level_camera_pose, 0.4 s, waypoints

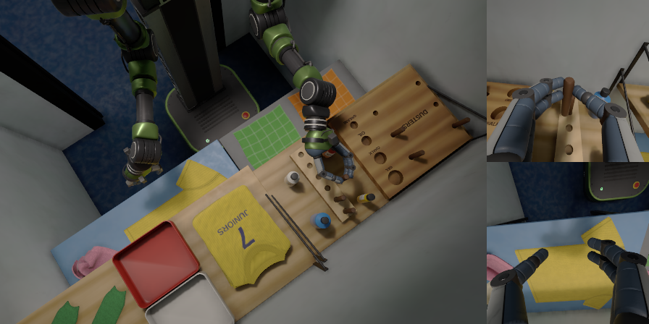R -351 1175 174, 0 100 0, 82 0 57, 60, tips 0 -39 145, 12 38 146, -12 38 146. L 269 888 131, 58 25 -78, -80 0 -60, 10, tips 0 14 145, 12 -13 147, -12 -13 146. Base. Camera 1376, 0 98 19, 100 0 0
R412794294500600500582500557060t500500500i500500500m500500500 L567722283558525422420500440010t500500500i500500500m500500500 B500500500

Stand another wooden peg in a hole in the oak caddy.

L600719312577524441439501421000t500487495i500512496m500510496
